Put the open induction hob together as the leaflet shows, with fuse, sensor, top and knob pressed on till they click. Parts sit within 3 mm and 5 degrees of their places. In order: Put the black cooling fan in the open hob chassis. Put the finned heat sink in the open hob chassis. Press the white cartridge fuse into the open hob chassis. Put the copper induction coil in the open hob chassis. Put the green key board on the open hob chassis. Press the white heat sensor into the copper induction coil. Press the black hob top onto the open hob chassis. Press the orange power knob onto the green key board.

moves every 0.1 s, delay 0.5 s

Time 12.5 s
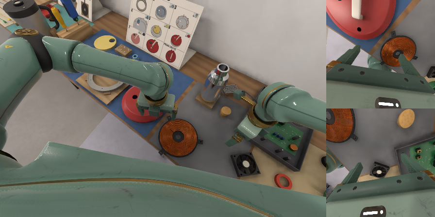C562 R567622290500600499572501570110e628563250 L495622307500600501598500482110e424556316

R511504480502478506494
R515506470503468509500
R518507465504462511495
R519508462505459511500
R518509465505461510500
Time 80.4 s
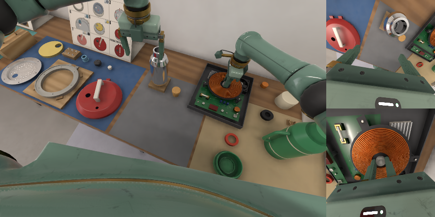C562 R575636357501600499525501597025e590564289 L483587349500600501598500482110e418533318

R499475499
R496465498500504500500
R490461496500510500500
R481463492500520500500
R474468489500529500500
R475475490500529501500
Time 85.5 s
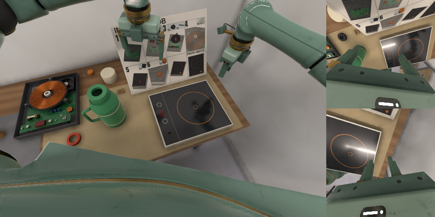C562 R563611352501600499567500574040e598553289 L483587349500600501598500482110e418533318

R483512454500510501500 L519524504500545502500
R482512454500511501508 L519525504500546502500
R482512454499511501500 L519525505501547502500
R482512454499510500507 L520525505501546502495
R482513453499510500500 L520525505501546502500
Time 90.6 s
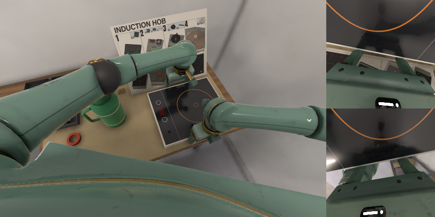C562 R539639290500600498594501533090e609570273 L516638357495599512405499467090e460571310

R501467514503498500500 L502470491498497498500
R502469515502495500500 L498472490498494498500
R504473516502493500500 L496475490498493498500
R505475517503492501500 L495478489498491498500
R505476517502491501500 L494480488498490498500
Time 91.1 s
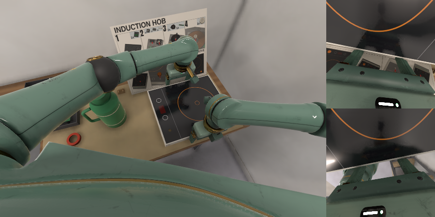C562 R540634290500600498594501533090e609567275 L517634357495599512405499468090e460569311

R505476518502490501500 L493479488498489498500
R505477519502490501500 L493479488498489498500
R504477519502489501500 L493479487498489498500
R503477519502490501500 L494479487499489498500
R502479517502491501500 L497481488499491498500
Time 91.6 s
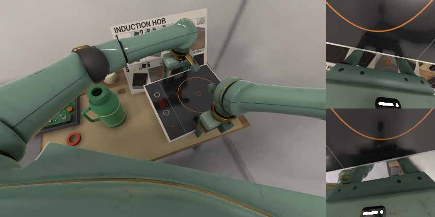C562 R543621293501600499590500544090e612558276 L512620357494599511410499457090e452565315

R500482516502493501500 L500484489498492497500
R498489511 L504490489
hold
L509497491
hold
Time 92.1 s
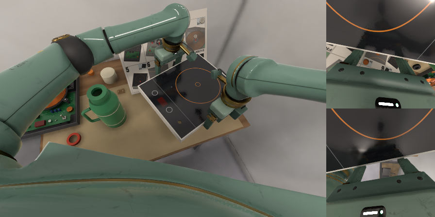C562 R547610300501600499578500562090e615551276 L504610356491599510421499439090e443560318

R495495506501500501500 L508497491499499498500
R496490509501497501500 L504492489499496498500
R498485513501494502500 L500486487498493498500
R499480516501491502500 L498481486498491498500
R499477518501490502500 L497479486499489498500
R498476519501489502500 L496478486499489498500
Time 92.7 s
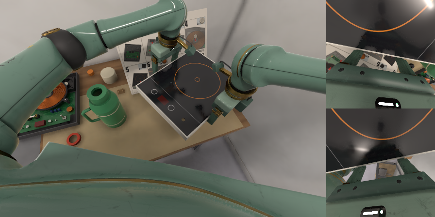C562 R548607302501600499574500568090e615549276 L501606355491599509426500433090e440557318

R498476520501489502500 L496477486499488497500
R497476520501489501500 L497476486499488497500
R496476519501489501500 L497476486499488498500
R495476519501489502500 L498477485499488498500
R494477518501489502500 L499477486499489498500
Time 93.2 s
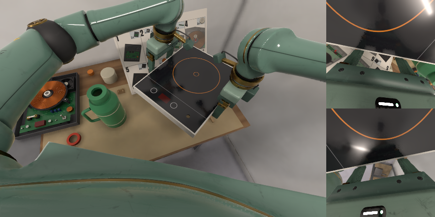C562 R550600307501600499564500577090e616545277 L496600353489599508436499423090e436552319

R493479516501491502500e490495509 L500479487499490498500
R492483513501493502500 L502483488499492498500
R492490508501496502500 L505489490499495498500
R492494503
hold
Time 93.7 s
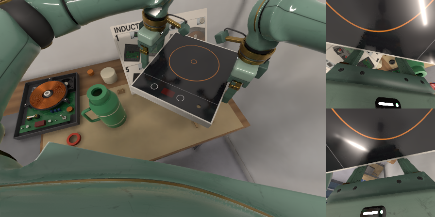C562 R552589316501600499545500589090e614540279 L490589349488599505454499411090e428542320

hold
hold
hold
B500501501
B499502502
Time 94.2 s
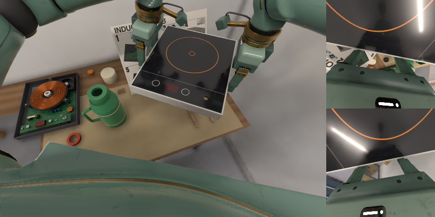C562 R553584322501600500534500594090e612538281 L487584346488599504465500406090e425536320

B499503503
B499503503
B498504504
B498505505
L508497494 B498505505
B498506506
B498507506
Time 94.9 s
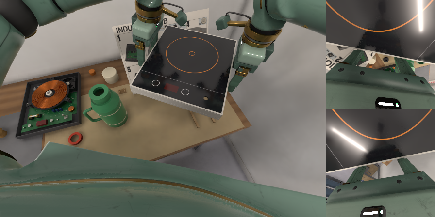C562 R553584322501600500534500594090e612538281 L487584346488599504465500406090e426536320

B497507507
B497508508
B497508508
B497508508
B496509508
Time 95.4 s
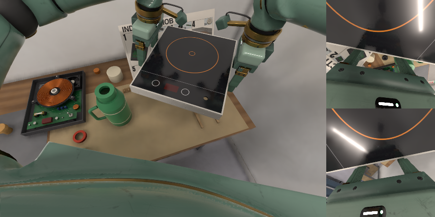C562 R553584322501600500534500594090e612538281 L487584346488599504465500406090e426536320

B496510509
B497510510
B496510510
B496510509
B496510509
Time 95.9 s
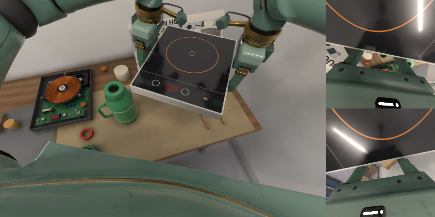C562 R552584322501600500534500594090e613538281 L487584346488599504465500406090e426536320

B496510510
B496510510
B496510510
B496510510
B497509509
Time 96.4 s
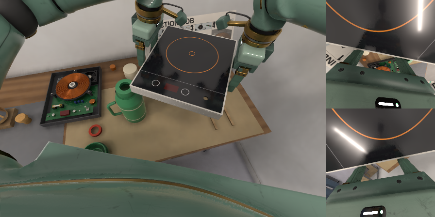C562 R553584322501600500534500594090e613538281 L487584346488599504465500406090e426536320

B497509509
B496509509
B496509509
B497509508
B497508508
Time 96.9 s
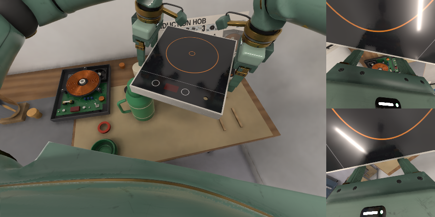C562 R553584322501600500534500594090e613538281 L487584346488599504465500406090e426536320

B497507507
B498507507
B498507506
B498506505
B498505505
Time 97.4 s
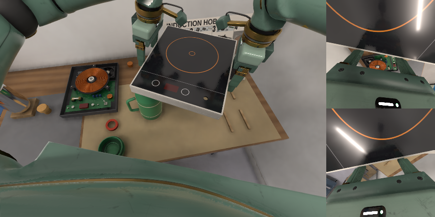C562 R553584322501600500534500594090e613538281 L487584346488599504465500406090e426536320

B498504505
B498503504
B499503503
B499503502
hold
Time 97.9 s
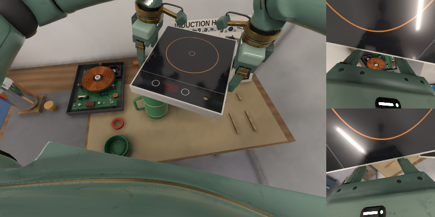C562 R553584322501600500534500594090e613538281 L487584346488599504465500406090e426536320

hold
B499504504
B496512512
B492520520
B491521521
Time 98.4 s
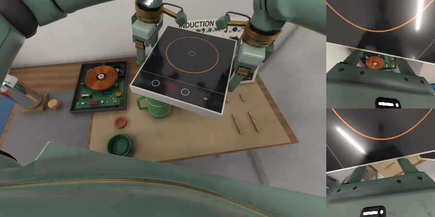C562 R553584322501600500534500594090e612538281 L487584346488599504465500406090e425536320

B494515515
B498509508
B499511510
B498521519
B496531530
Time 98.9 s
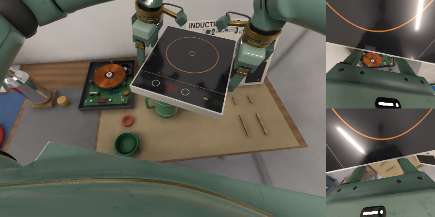C562 R553584322501600500534500594090e614538280 L487584346488599504465499406090e427536321

B494540538
B494546542
B494547544
B493546544
B494542540
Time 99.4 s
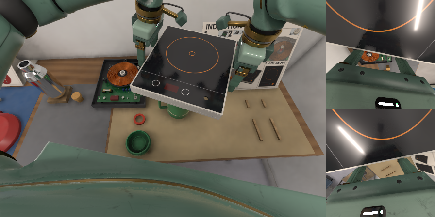C562 R552584322500600500534500594090e613538280 L487584346488599504465499406090e427536320

B496535532
B497526524
B498513513
hold
hold
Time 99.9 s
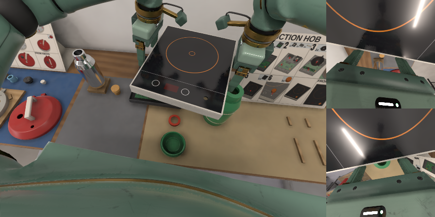C562 R553584322501600499534500594090e615538279 L487584346488599504465499406090e429536320

hold
hold
hold
hold
hold
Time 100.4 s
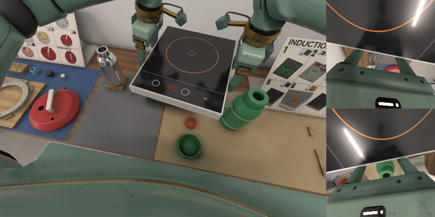C562 R552584322501600500534500594090e612538281 L487584346488599504465500406090e425536320

hold
hold
R491503507500500501500 L508503499499499498500
R491511515500499501500 L508511505499498498500
R491517521 L507517510499498498500
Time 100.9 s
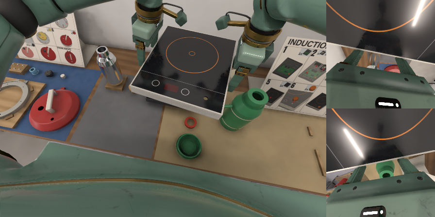C562 R552584322501600500534500594090e612538281 L487584346488599504465500406090e425536320

R490520523501499502500 L507520512499498498500
R490521524501498502500 L508521512500497498500
R490521525501498501500 L508521512500497498500
R489521525501498501500 L508521513
R488521524501499502500 L508522513500498497500
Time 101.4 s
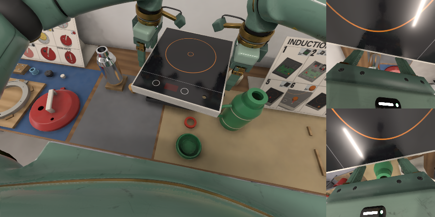C562 R552588326501600499532500595090e610540283 L486588350488599503467499406090e426539320

R488520524501499502500 L509521513500498498500
R488520524501499502500 L510520513500498498500
R488520524501499502500 L510520512500498497500
R487519523501499502500 L510520511500498497500
R487517522501499502500 L510518511500498498500
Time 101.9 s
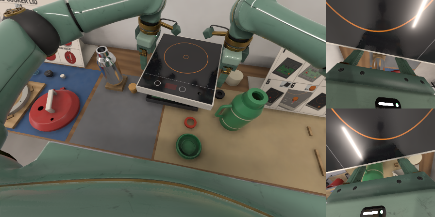C562 R552601339502600499528501596090e602550287 L485601359488599503471499404090e429548319

R487516520501499502500 L510517510
R487516518 L511516509500499497500
R487517516502500502500 L511517507501499497500
R487518511 L511518503
R487516505501501502500 L512516499
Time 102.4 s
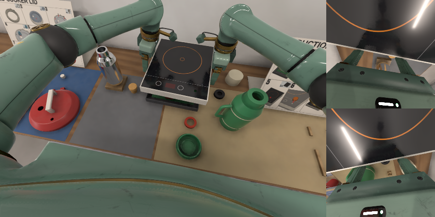C562 R551614352502600498523501597090e591557291 L484614369488599502476498403090e436555319

R488508502 L512508497
R487500501501501503500
hold
R488496500
hold
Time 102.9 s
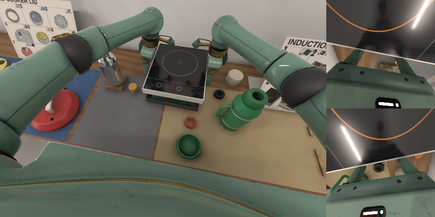C562 R551625359502600499521501598090e579561294 L483626375488599501479499402090e444559317

R488497501 L513498496
R487502501 L514503496
R487509500501502503500 L515508496
R486511500 L516510496501501498500
R485510500 L516509495501501498500
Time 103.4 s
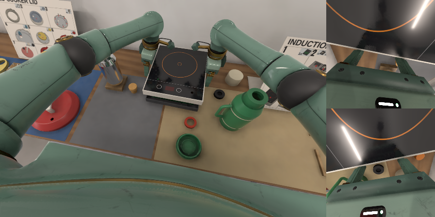C562 R551627360502600499521501598090e577562294 L483627375488599502478499402090e446561317

R485504500501502503500 L515504495
hold
L516496496500501497500
hold
hold
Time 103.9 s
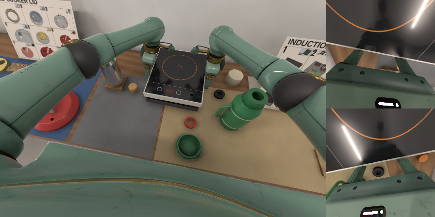C562 R551633360502600499521500598090e576564293 L483632375487599502478499402090e448562316

R484500501 L515500495
R484504501 L515504495
R484506501 L515507496
R484506501 L515506496
R485506501 L515506495
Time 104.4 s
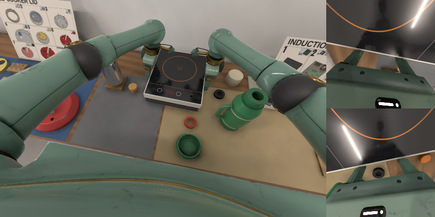C562 R551634359502600499522500598090e576565293 L483634375487599503478500403090e449563316

R485505501 L515506495
R485501501 L515503495
R485500501501501503500
hold
hold
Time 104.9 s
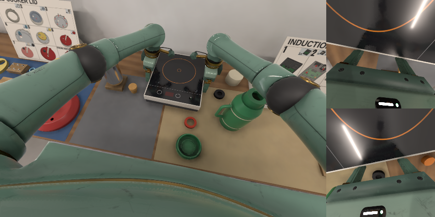C562 R551639359502600499522500598090e573567293 L483638375487599503477499403090e452564315

R485497501 L515497496
R485494501 L515495496
L515494496
hold
hold
R489495500 L511495497
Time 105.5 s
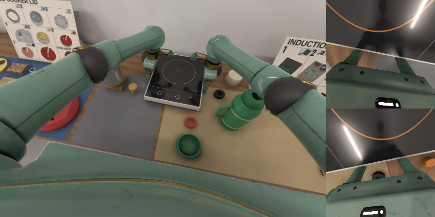C562 R551640360501600500522500598090e572567293 L483639375487599503478500403090e453565315

R494496499 L506496498500501497500
R498497498 L501495499
R503497497 L497495500
L496496500
R502499499
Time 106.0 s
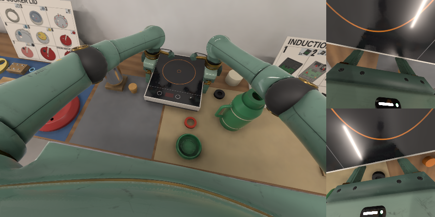C562 R551640359502600500522500598090e573567292 L483639375487599503478500403090e452565314

hold
L500500500
hold
hold
R500486500 L500488500
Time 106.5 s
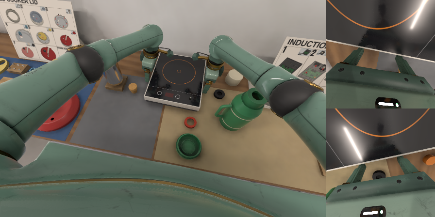C562 R552639359499600501522500597090e576568292 L482638375489599503477500403090e449565315

R502472499500502500500 L500476499
R513467495500508500500 L499468491
R525469491500516500500 L498468481
R538479487500524500500 L496477469e462494501
R546490485500529501500 L495489458
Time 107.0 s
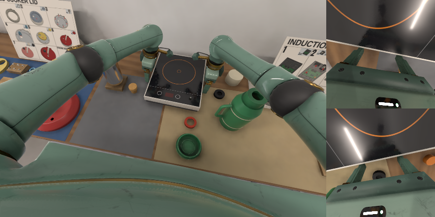C562 R552639359499600500523500597090e576568292 L482638375489599503477500403090e449565315

R549496484500530501500 L495497454
R547496484499529500500 L496498456
R539497486499524500500 L496499464
R528498490500518500500 L497499473
R515499495500510500500 L498500485
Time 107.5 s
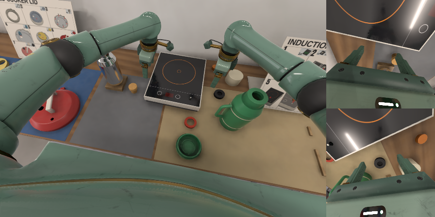C562 R562625356500600501544499590090e591564289 L482624368489599504477501403090e435562317

hold
hold
hold
B500500501
B499500507
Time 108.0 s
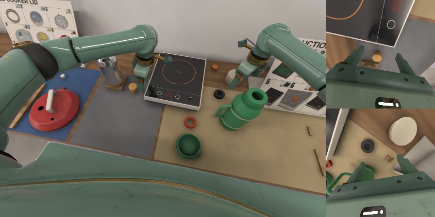C562 R584623349499600502581500559090e607562279 L480623348489599504477502403090e420562314

B498498518
B498497531
B497496544
B496495554
B495495563
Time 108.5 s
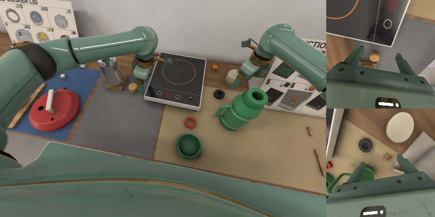C562 R585623349499600501582500557090e607562279 L480623347489599503477501403090e420562314

R500499499 B494494570
B494493574
B494493575
B495493573
B495494569
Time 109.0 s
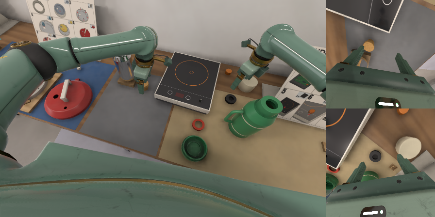C562 R585623349499600501582500557090e607562279 L480623347489599503477500403090e420562314

B495495564
B496495553
B497496543
B497497532
B498499518
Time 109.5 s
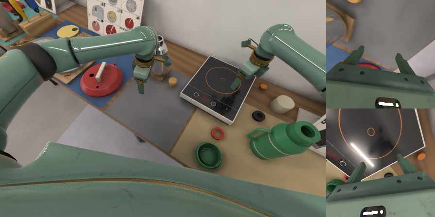C562 R586623349500600501582500557090e608562279 L480623347489599503477501403090e420562314

hold
hold
hold
R514501495501504500496 B500500500
R528501491503509501489
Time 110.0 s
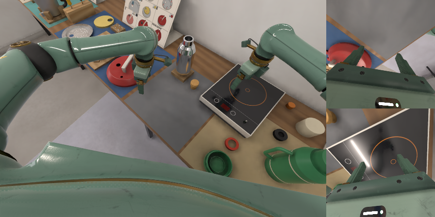C562 R585623349500600501582500557090e607562279 L480623347489599503477501403090e420562314

R540502488505512501500
R548503486505514501494
R549503485505515502500
R550503485506516502493
R550503485506515501500
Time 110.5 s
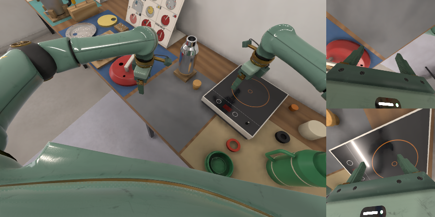C562 R588624348500600502583499555086e609562277 L480623347489599503477500403090e420562314

R551503485505515501494
R550503485505516501500
R550503485505516501493
R550503485506515501500
R549504485506515501497
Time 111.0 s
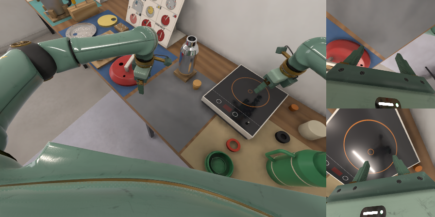C562 R613625341498599512595498531066e622562263 L480623347489599503477501403090e420562314

R539510488504512500500
R527517492503508500500
R514523496502504500500
R504523498
R500514500
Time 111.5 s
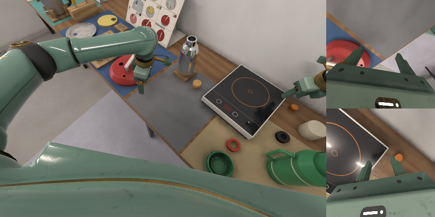C562 R643628333501597523600499499050e629560250 L480623347489599503477501403090e420562314

R499505500
hold
hold
hold
hold
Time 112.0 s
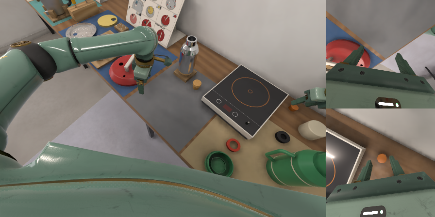C562 R654637330502597526599501488050e628564250 L480623347489599503477501403090e420562314

hold
R499499500
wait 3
R501506500500501500500
R503513499
R502516499
R501514499499500499500
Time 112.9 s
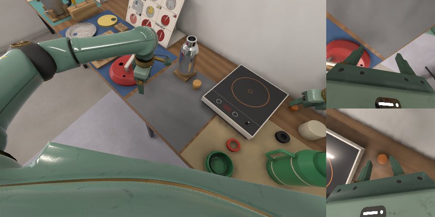C562 R653638330503597526599500488050e627565251 L480623347489599503477501403090e420562314

R500508500
R499502500500500500500
hold
hold
R500499499500500500460
